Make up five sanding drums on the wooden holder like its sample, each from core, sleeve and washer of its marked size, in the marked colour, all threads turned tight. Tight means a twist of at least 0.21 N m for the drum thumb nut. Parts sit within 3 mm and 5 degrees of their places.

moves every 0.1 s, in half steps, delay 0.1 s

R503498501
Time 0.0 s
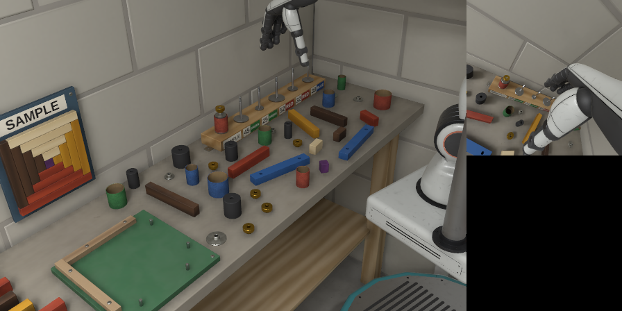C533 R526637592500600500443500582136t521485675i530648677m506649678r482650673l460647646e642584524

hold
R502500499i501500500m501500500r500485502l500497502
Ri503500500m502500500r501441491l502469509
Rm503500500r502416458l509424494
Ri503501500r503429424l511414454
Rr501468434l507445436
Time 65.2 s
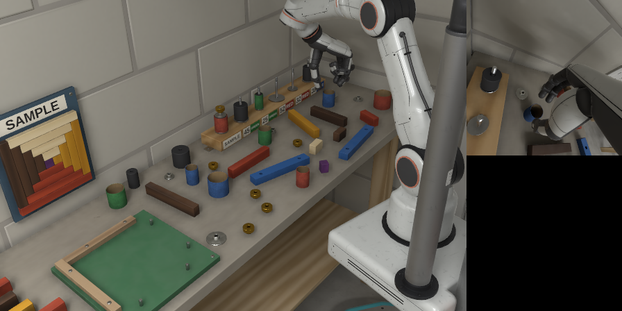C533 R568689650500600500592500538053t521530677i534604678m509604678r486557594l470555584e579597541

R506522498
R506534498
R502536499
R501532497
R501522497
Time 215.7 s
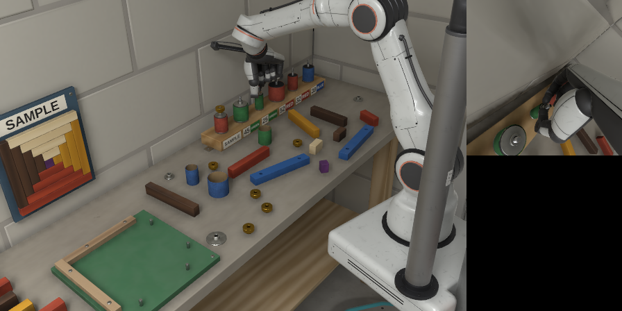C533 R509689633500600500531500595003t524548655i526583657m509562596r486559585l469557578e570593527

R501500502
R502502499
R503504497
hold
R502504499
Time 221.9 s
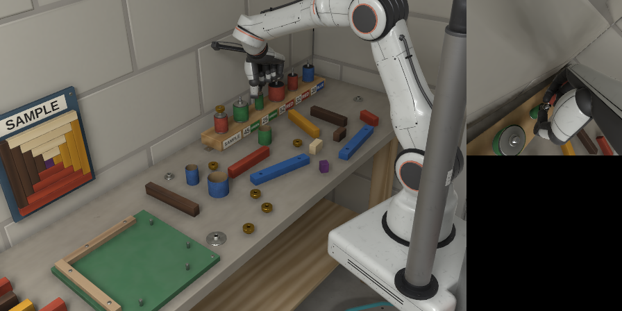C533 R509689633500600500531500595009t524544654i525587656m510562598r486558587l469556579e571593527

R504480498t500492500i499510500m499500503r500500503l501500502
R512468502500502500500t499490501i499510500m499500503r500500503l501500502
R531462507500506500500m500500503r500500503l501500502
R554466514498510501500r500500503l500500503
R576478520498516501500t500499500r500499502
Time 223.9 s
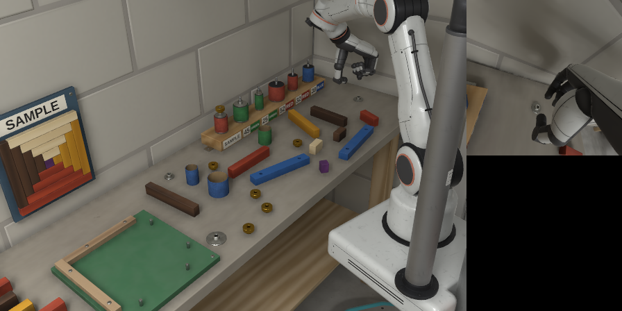C533 R591694656499600499590501543024t524535655i524598657m509562606r486557594l470555585e587596542

R524536505502508499500
R512526502
R502512499
hold
R499498498499500498500
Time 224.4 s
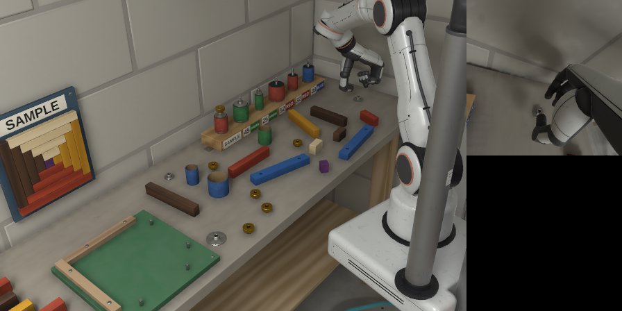C533 R595702658499600500592501538024t524535655i524598657m509562606r486557594l470555585e588599546

hold
hold
R501498497
R502502495
R502506495
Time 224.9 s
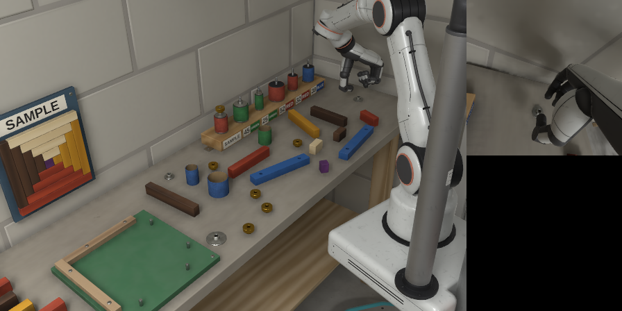C533 R595702658500600499592500538024t524535655i524598657m509562606r486557594l470555585e587599547

R500508496
R501508497
R501508497
R501508497
R501508497
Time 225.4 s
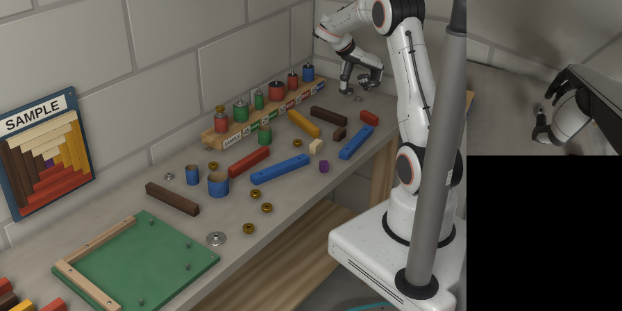C533 R595705657500600499592500538024t524535655i524598657m509562606r486557594l470555585e587600547

R501508497
R501508497
R499508498
R499508498
R499508498
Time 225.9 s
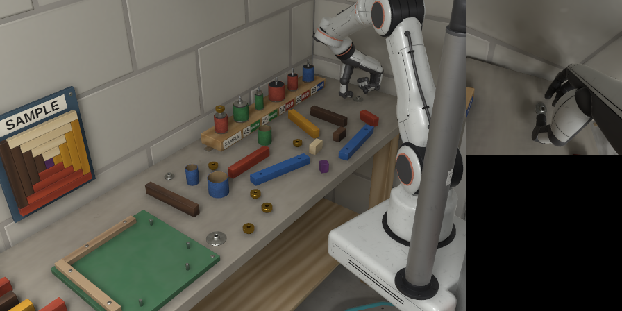C533 R595708657500600499592500538024t524535655i524598657m509562606r486557594l470555585e587600548

R501508497
R501508497
R501508497
R501508497
R501508497
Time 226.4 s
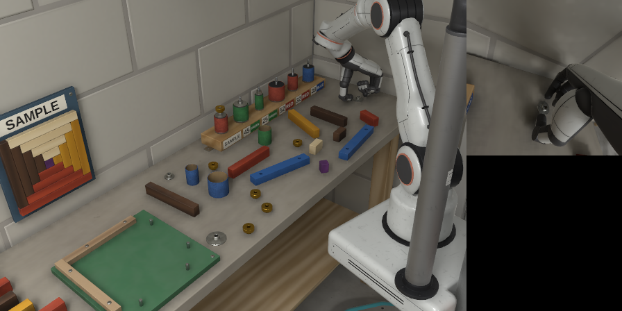C533 R595710657500600499592500538024t524535655i524598657m509562606r486557594l470555585e587601549

R500508500
R501498497
hold
R499498498
hold
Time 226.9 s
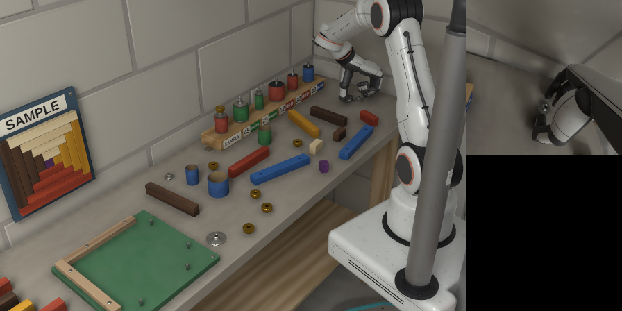C533 R596711657500600499592500538024t524535655i524598656m509562606r486557594l470555585e587601549

hold
hold
Rt500501500
Rt500506500i500495500
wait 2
Rt501502500i501495500
Ri501495500
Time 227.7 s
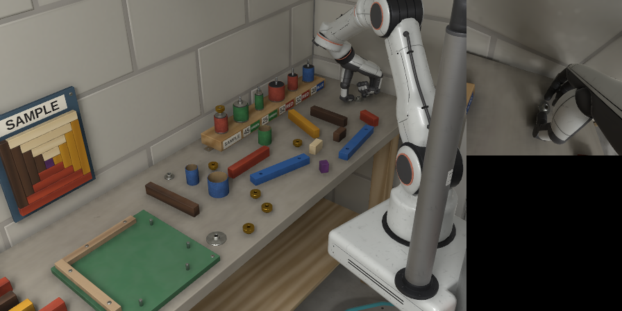C533 R595711657500600499592500538016t524540655i524594656m509562605r486557594l470555585e587601549

Rt501501500i501495500
Rt500503499i500495500
Ri500495500
Rt500500499i500499499
R501500497t500504498i501496498m500500497r500500497l500501498
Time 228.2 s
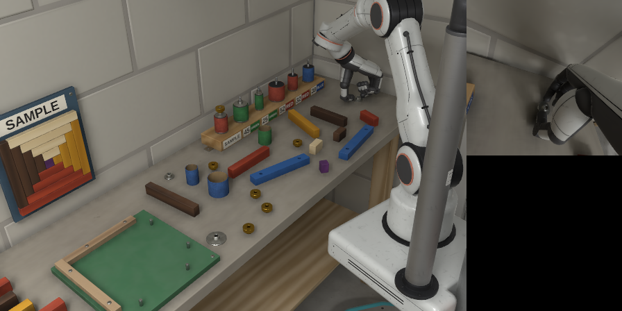C533 R595711657500600499592500538012t524541655i525589657m509562605r486557594l470555585e587601549

Rt500507497i501493496m500499495r500500496l501500496
R501500497t501508497r500500496l501501496
Rt501509497i501491497m500500495r500500496l501501496
R501502497m500500495r500500496l501501496
Rr500501496
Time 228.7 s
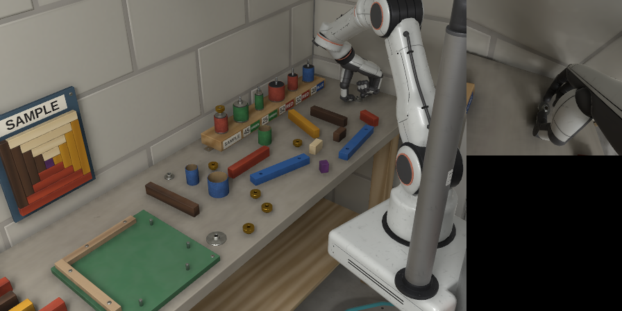C533 R595711657500600499592500538012t524541655i525588656m509561600r486557589l470556580e587601549

Rm500500496r500501496l500501497
R499500498m500500496r500501496l500501497
hold
Rm500501496r499501497l500501497
R501502497
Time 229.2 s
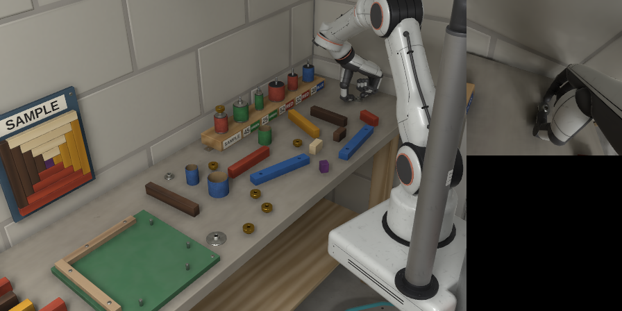C533 R595711657500600499592500538012t524541655i525588657m509561593r486558583l470558575e587601549

Rm500502498r499502498l500501498
R501500497m500502498r500502498
hold
hold
R501492497
R499484498
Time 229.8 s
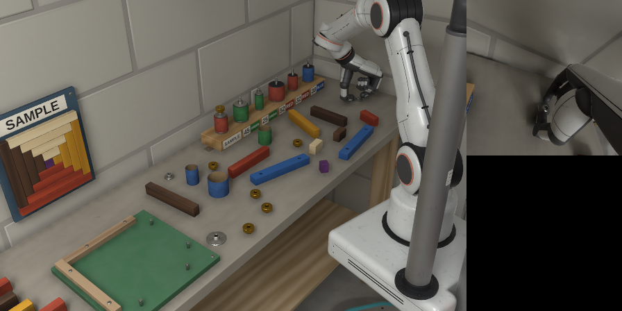C533 R595711657500600499592500538014t525541655i525588657m509564589r486560580l469559572e587601549

R496476502
R492472506500496500500
R483468511500492500500
R477468516501488502500
R468464522503482501500
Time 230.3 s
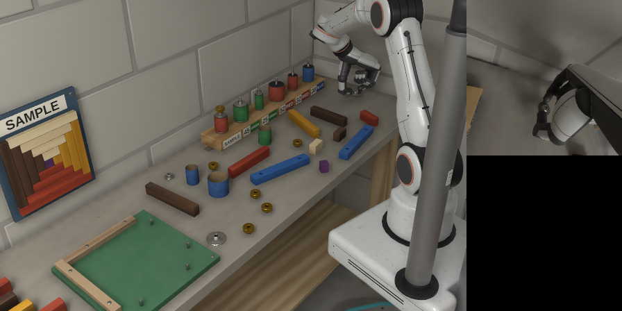C533 R593705659500600499591500542014t525541655i525588657m509564589r486560580l469559572e587600548

R463458526502474499500
R456456529500468500500
R451454534501462502500
R451452534501458502500
R451452534501458502500
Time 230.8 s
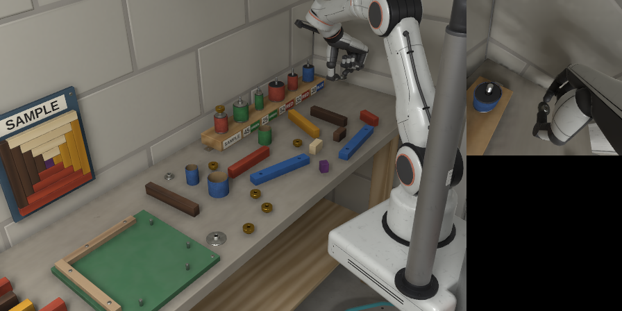C533 R581693668500600499575500567014t525541655i525588657m509564589r486560580l469559572e585600546

R449452534503458501500
R451454534503460501500
R453458533502464504500
R454462535502466504500
R457468531503472503500
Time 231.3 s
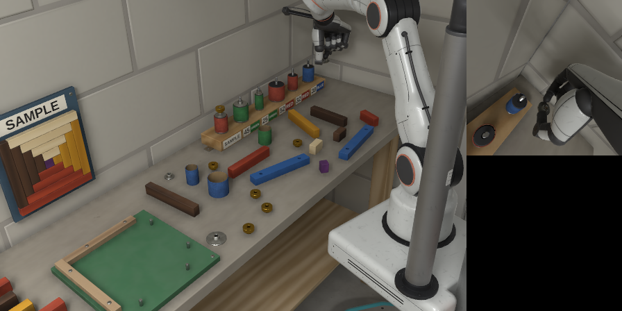C533 R567681677501600499545501589014t525541655i525588657m509564589r486560580l469559572e584600547

R461476527503480503500
R471492519501488502500
R479502513501492502500
R490504506
hold
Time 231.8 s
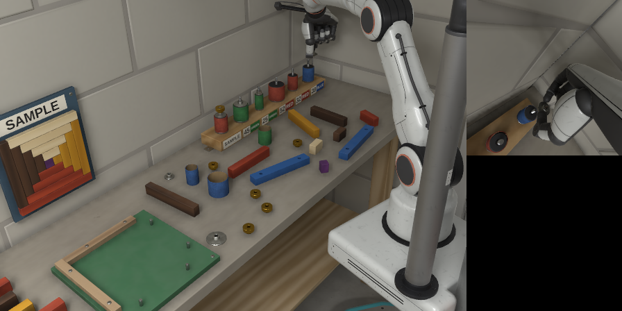C533 R558679684500600499530501595014t525541655i525588657m509564589r486560580l469559572e582604552

hold
hold
R498498496
R494500496
R491500495
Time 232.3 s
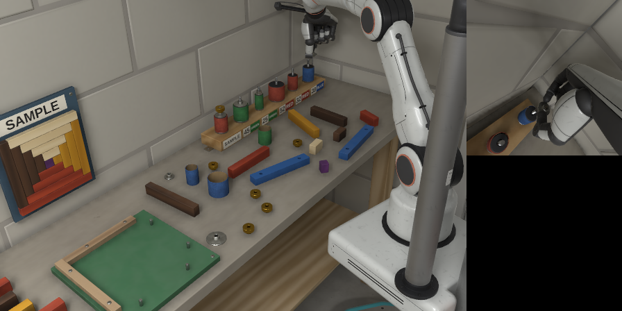C533 R558679684500600500531500595014t525541655i525588657m509564589r486560580l469559572e582604552

R491500495
R492502497
R492504497
R495506498
R498506496
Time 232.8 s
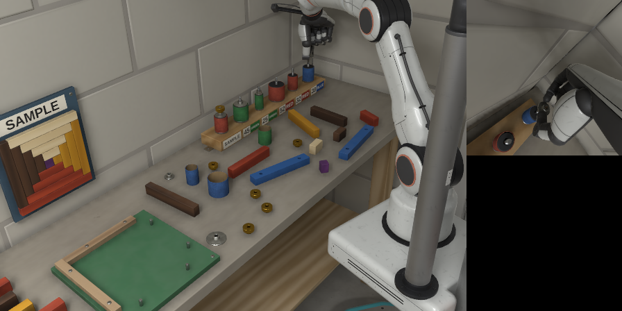C533 R555680683500600500531500595014t525541655i525588657m509564589r486560580l469559572e581604552

R501508497
R501508497
R499508498
R499508498
R501510497
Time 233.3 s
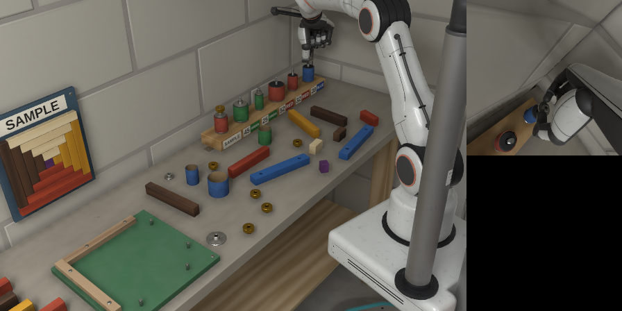C533 R555682683500600500531500595014t525541655i525588657m509564589r486560580l469559572e581605552

R502512499
R502508499
R502508499
R502510499
R502510499
